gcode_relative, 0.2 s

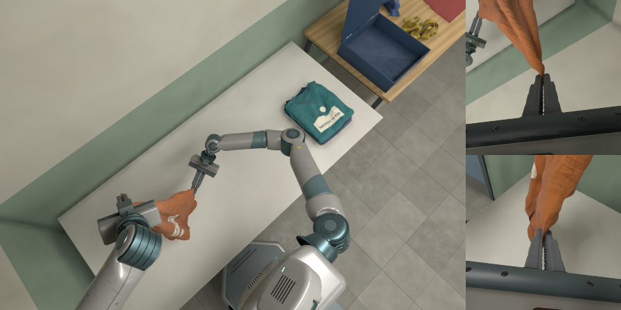R 586 -18 1080, -23 74 -63, 92 37 10, 5. L 540 170 1644, 67 0 -74, 28 92 25, 4. Base. Camera 220 53 2425, 26 -23 -94, -67 -74 -1

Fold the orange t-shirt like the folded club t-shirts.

T1 G91 G1 X1.5 Y-28.2 Z18.5 A-2.4 B-2.1 C-1.6 S6.6
T2 G91 G1 X3.8 Y6.9 Z2.2 A-1.6 B0.4 C2.2 S0.5
